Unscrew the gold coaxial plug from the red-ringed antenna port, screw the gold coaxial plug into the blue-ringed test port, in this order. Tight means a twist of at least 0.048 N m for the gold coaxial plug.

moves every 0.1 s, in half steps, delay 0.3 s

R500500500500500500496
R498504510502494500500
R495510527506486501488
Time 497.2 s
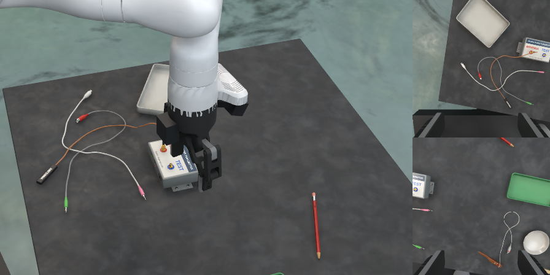C542 R499699453500600500551500414085e421620460 L440682557500600500551500414085e366625569

R491516545508478502500
R489520557510472502489
R488524563512468502500
R487524565514466501492
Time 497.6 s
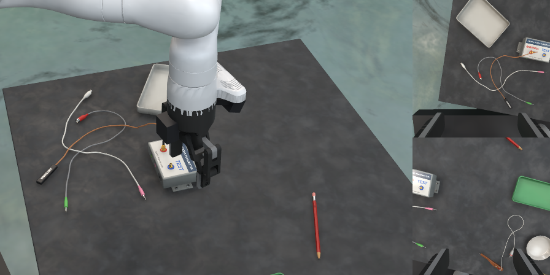C542 R498701457499600503557502418074e420620459 L440682557500600500551500414085e366625569

R487524565514466501500
R487522565514468501492
R487524565515468499500
R488524563515468497492
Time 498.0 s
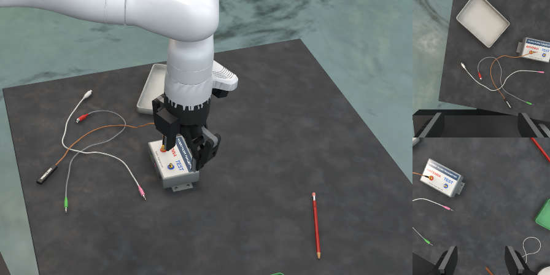C542 R495706470496599511575510435059e420620459 L440682557500600500551500414085e366625569

R488524563515468497500
R488524563515468497492
R487524565517468497500
R487522565517468495492
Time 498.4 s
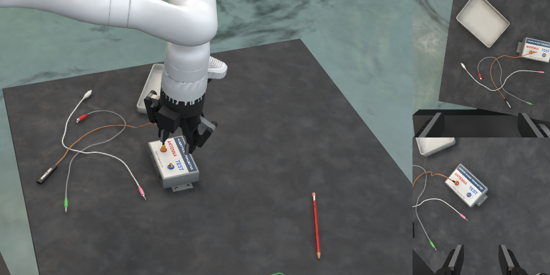C542 R492712486493597521590515460044e421620460 L440682557500600500551500414085e366625569

R488522563516468493500
R488522563516470493492
R488524563518470493500
R487524565518470493500
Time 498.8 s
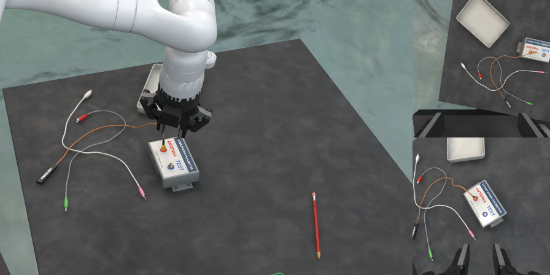C542 R490716499489595529597516482029e423621462 L440682557500600500551500414085e366625569

R490528561518470491500
R489536557518470489500
R492548543516472489500
R494556531516472489500e533508496
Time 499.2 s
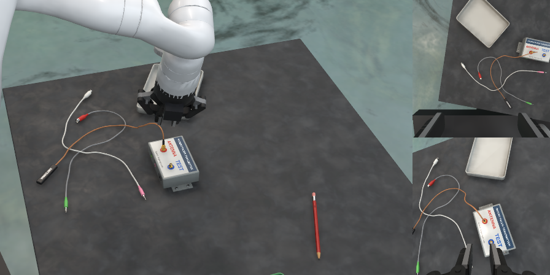C542 R487722513486592538599512507022e425623464 L440682557500600500551500414085e366625569

R498562518514478492500e543508486
R499562506509490496500e538510493
R498554500505496497500
R501538496
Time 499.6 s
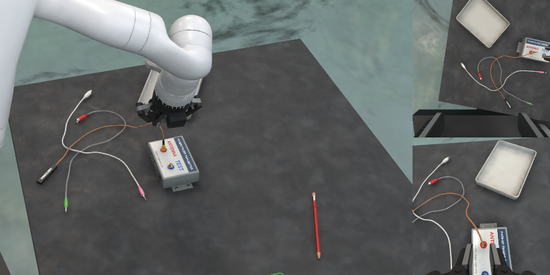C542 R485735522483587546595502532022e433625466 L441682557500600500551500414085e366625569

R503520496
hold
hold
hold
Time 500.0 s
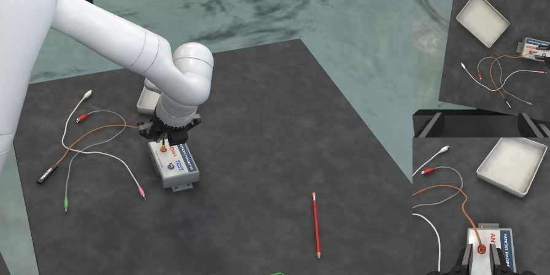C542 R485743522483587547594500534022e437627466 L440682557500600500551500414085e366625569

R500500500500504500500
R500508502500516500500
R500516500500528500500
R500518500500534500500
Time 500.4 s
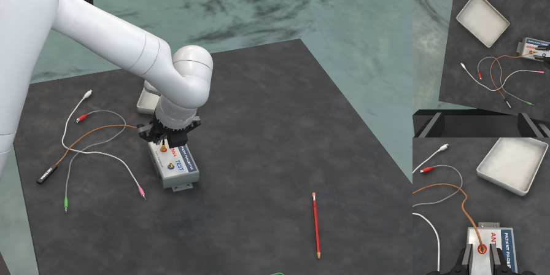C542 R485744522484587547595500532022e437627467 L440682557500600500551500414085e366625569

R500516498500534500493
R498512500500534500500
R498512498498536500500
R498508500500536498500
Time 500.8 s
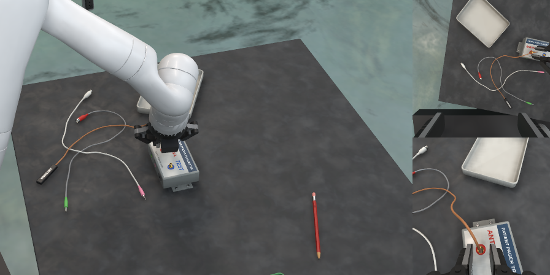C542 R485747522493586550599500513022e434626466 L440682557500600500551500414085e366625569

R498506500500532498500
R498504500500520500500
hold
R500500500
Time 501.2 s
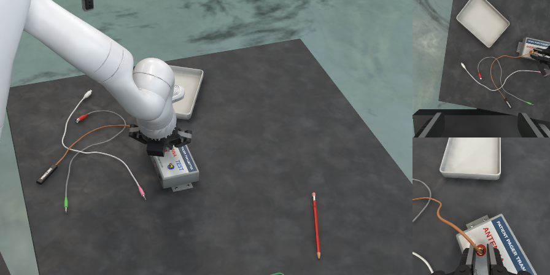C542 R485749522507586550599500486015e428624465 L440682557500600500551500414085e366625569

R500498500498498500485
hold
R500500500500500500500
hold
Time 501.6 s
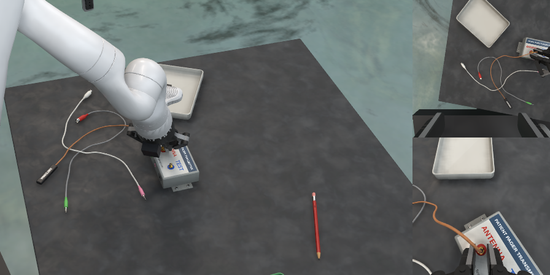C542 R484749522510587549598500480015e426623465 L440682557500600500551500414085e366625569

hold
hold
hold
hold
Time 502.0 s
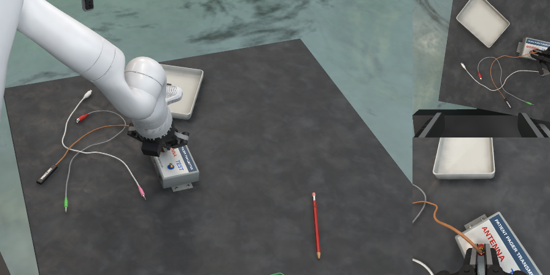C542 R484749522509587549598500481007e426623465 L440682557500600500551500414085e366625569

R502502500500478500500
R504502501500454500500
R504502501500444498500
R504502501501446496500
R504502503500446498500
R504502501500446498500
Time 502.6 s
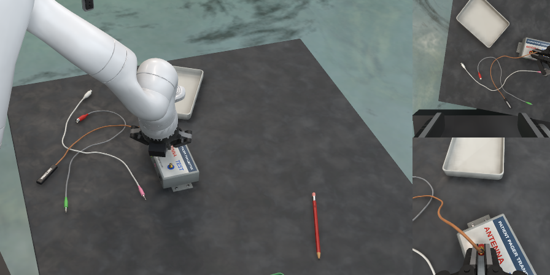C542 R485749522497587550600501503007e434626466 L440682557500600500551500414085e366625569

R502502500502446498500
R502502500502446498500
R502500502500446498500e540534524
R502500502500446498500e536536525
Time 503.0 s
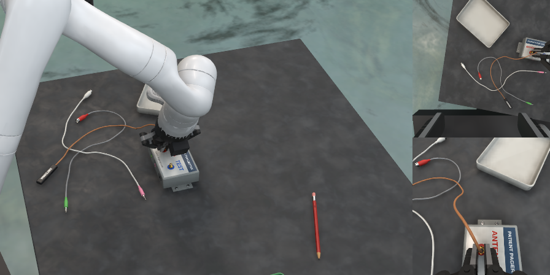C542 R485749522480587545592501539007e443631469 L441682557500600500551500414085e366625569

R502502502502446498500e537536521
R502502502502446498500e535536521
R502500502502446498500e530538522
R500500502502446498500
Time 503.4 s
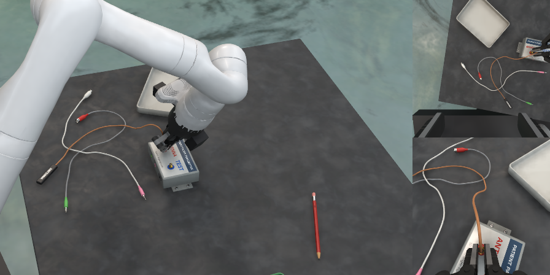C542 R486749523463587533568501573007e452639474 L440682557500600500551500414085e366625569

R500500502502446500500
R500500502502446500500
R500500502502446500500
R500500502502446498500
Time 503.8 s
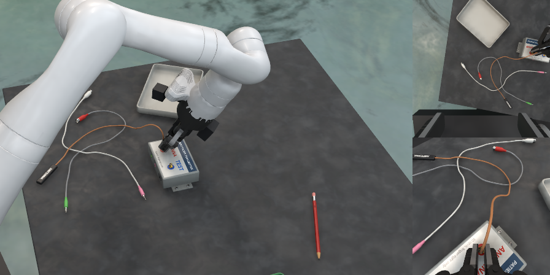C542 R486749523452587513528501596007e461650481 L440682557500600500551500414085e366625569

R498500502502446500500
R498500500502450500500
R498500500502470500500
R498500498500490500500
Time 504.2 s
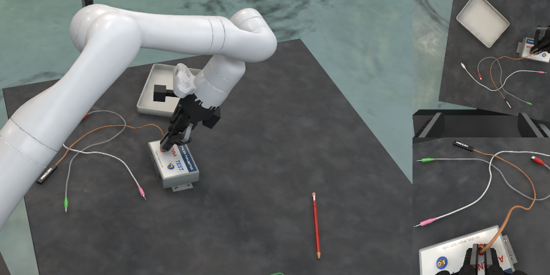C542 R486749524450587495491501600007e463657486 L441682557500600500551500414085e366625569

hold
hold
R498502498500502500510
R498502500500506500507
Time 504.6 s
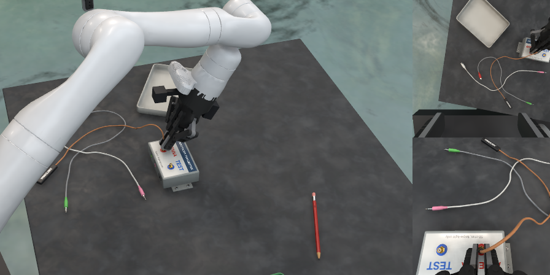C542 R486749524453587484468500595007e464661490 L440682557500600500551500414085e366625569

R498502500500510500500
R498502500500514500500
R498502498500528500500
R500502498500544500500
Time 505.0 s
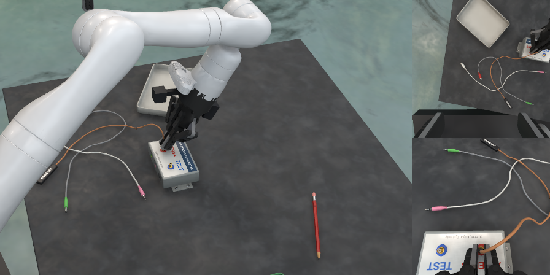C542 R486749524452587485471500596007e464660489 L440682557500600500551500414085e366625569

R503498496500552500500
R500498498500554500500
R500498498500554500500
R501496496502554498500e475456473
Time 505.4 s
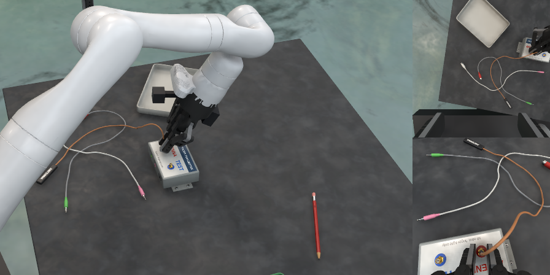C542 R486750524450587495491500600014e463657486 L440682557500600500551500414085e366625569

R499498496502552500500
R498498500500552500500
R500500498500554498500
R498498498500552498500
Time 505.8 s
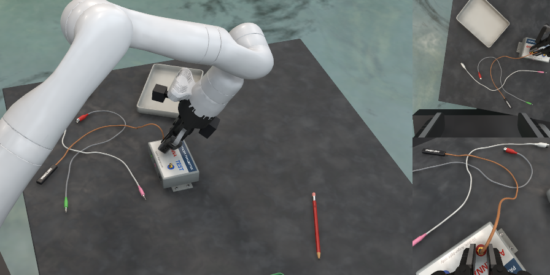C542 R486750523452587515531500595014e460648480 L441682557500600500551500414085e366625569

R498498498500552500500
R496500497500552500500
R496500497500552498500
R498498500500552498500
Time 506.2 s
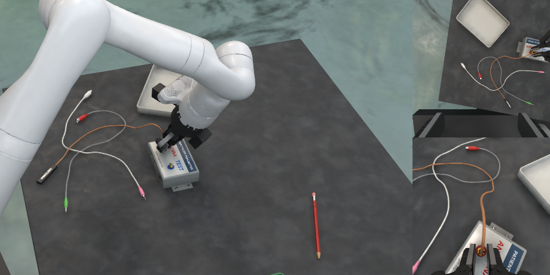C542 R486750523462587533566500575014e453639474 L440682557500600500551500414085e366625569

R498498498500552500500
R496498497500552500500
R496500501498552498500
R498500502498552498492
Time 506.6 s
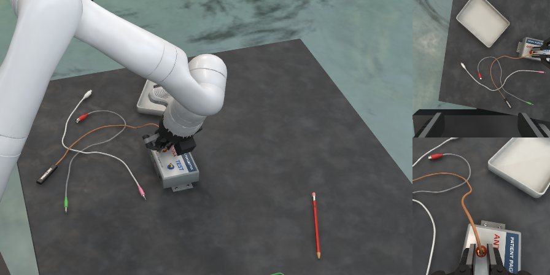C542 R485750523478586545590500543014e444631469 L440682557500600500551500414085e366625569

R498500500500552500500
R498498498500550500500
R496498499500528500500
R500498502498502500500
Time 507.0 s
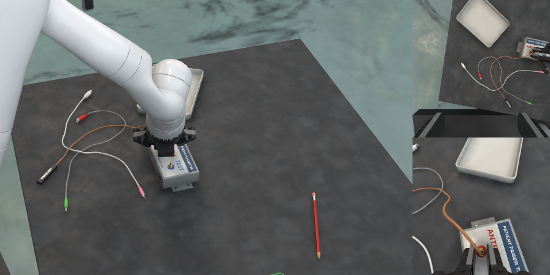C542 R485750523498587550600500504014e433625466 L440682557500600500551500414085e366625569

R502498500498476500500
R502498500500458500497
R504498503502448500504
R504498503500446498500e548524517
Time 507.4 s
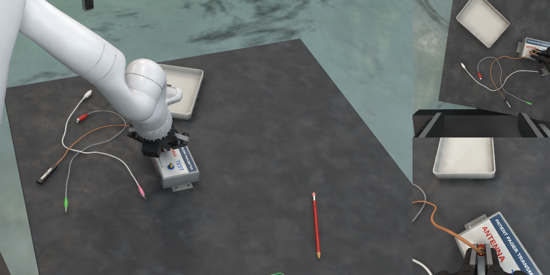C542 R484750522509587549598500482008e427623464 L441682557500600500551500414085e366625569

R502498502500446498500e545526519
R502498502502446498500e546528515
R502498502502446498500
R502498502502448498500
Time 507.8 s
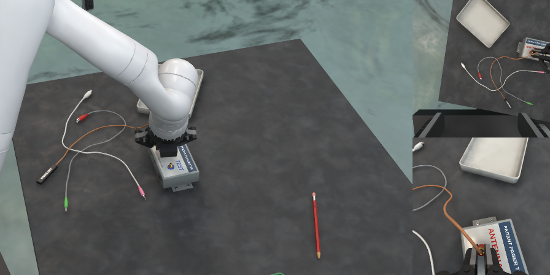C542 R485750522490587548598501519008e437628467 L441682557500600500551500414085e366625569

R502498502502448498500
R502498502502448498500
R502498502502446498500
R502498502502446500500
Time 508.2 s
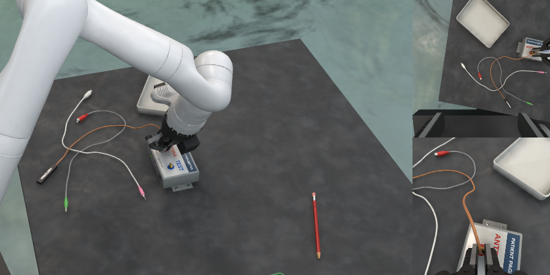C542 R486750522471587540582501557008e448635472 L441682557500600500551500414085e366625569

R501498504502448500500
R499498504502448498500
R499498504502448498500
R499500504502446500500
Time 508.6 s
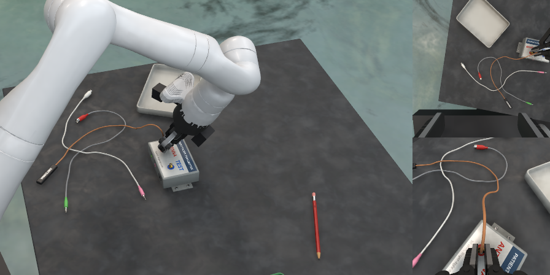C542 R486750523457587524551501586008e457643477 L441682557500600500551500414085e366625569

R499500504502446500500
R500500502502448500500
R500500502502448500500
R500500502502450500500
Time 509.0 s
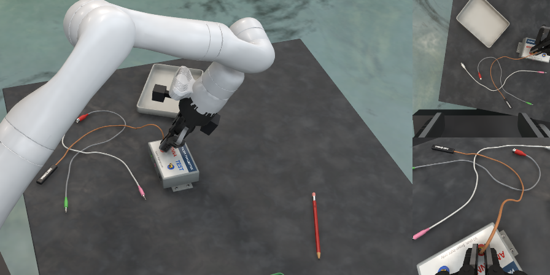C542 R486750524450587505512501599008e462653483 L441682557500600500551500414085e366625569

R500500502502470500500
hold
hold
R500500500500500500500
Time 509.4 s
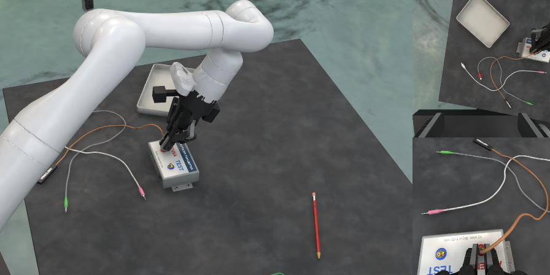C542 R486750524452586485472501596008e464661490 L440682557500600500551500414085e366625569

R500500500500500500510
R500500500500502500507
R500500500500504500500
R500500500500508500500
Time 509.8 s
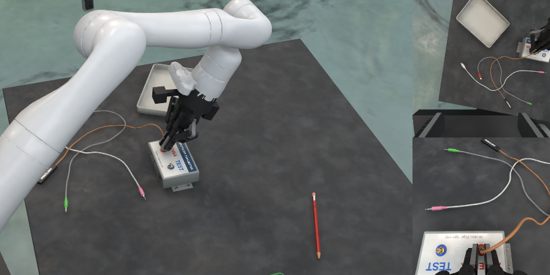C542 R486750524452586484468500595008e464662490 L440682557500600500551500414085e366625569

R500500500500514500500
R500500498500530500500
R501500496500546500500
R501500496500552500500e487460471
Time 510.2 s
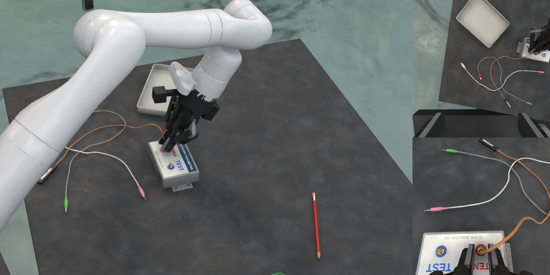C542 R486750524452586486473500596015e464660489 L440682557500600500551500414085e366625569

R500498498500552500500
R498498498500552500500
R503498494500554498500
R501500496500554498500
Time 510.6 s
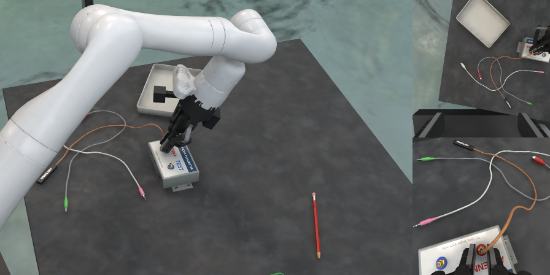C542 R486750524450586500501500600015e463655484 L440682557500600500551500414085e366625569

R498498498502554500500
R498498498502552500500
R500498498500552498500
R496498499500552500500
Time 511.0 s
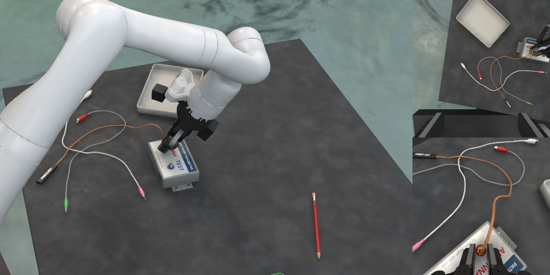C542 R486750523454587520540500591015e459646478 L440682557500600500551500414085e366625569

R496500497500552500500
R499500496498552498500
R496498499500552498500
R496498499500552500500
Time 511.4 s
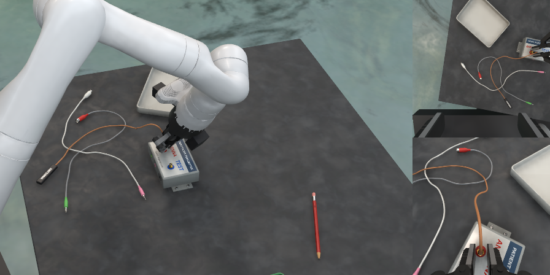C542 R485750523465586537573500568015e451637472 L440682557500600500551500414085e366625569

R498500498500554500500e447472490
R498500502500552498500
R498500500498552498492
R496498499498552500500
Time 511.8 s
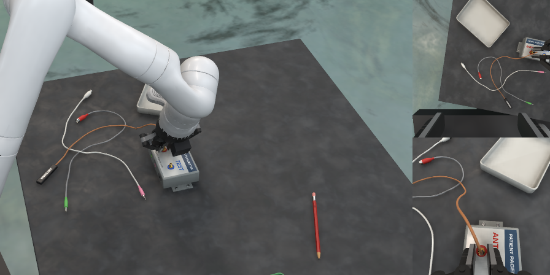C542 R485750522483586547594501534015e442630468 L440682557500600500551500414085e366625569

R496498499500548500500
R498500500500528500500
R500500500498502498500
R502500500500478500500
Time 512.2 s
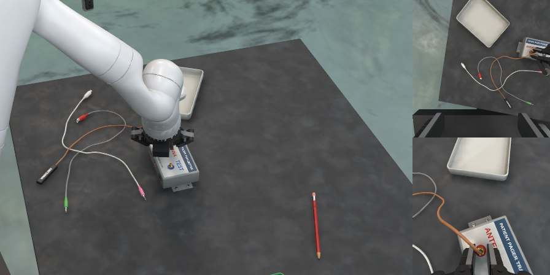C542 R484750522505586550599501489015e428623465 L440682557500600500551500414085e366625569

R502500500500458500497
R502500500500448500500
R502500502500446498500
R502500502500446498500
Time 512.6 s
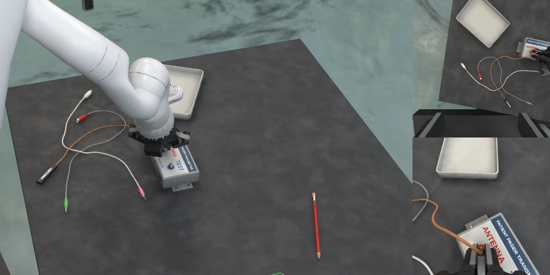C542 R485750522503587550600501493008e431625465 L441682557500600500551500414085e366625569

R502500502500446498500
R502500502502448498500
R502500502502448498500
R502500502502446498500
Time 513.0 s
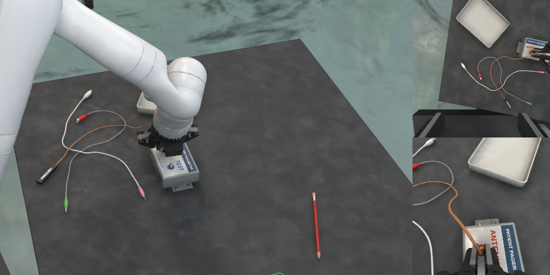C542 R485750522485587547596501529008e440629468 L441682557500600500551500414085e366625569

R502500502502446498500
R502500502502448498500
R502500502502448498500
R502500502502448498500
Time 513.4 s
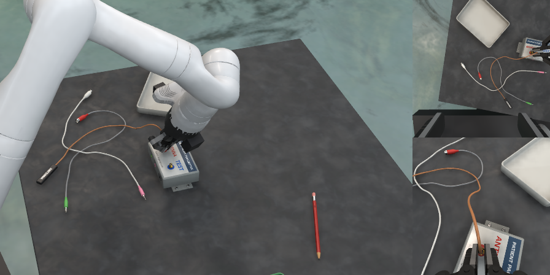C542 R486750523466587537575501566008e451636472 L441682557500600500551500414085e366625569

R502500502502448498500e524540531
R502500502502448500500
R502500502500446498500
R500500502502446498500
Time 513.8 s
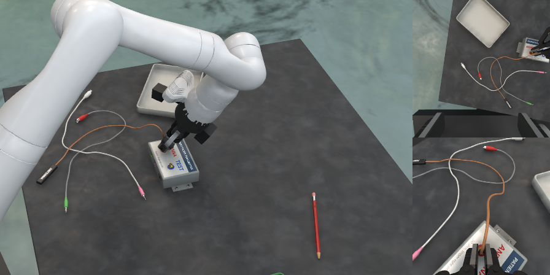C542 R486750523454586521542501591008e459645477 L441682557500600500551500414085e366625569

R500500502502448498500
R500500502502448500500
R500500502502450500500
R500500502502470500500
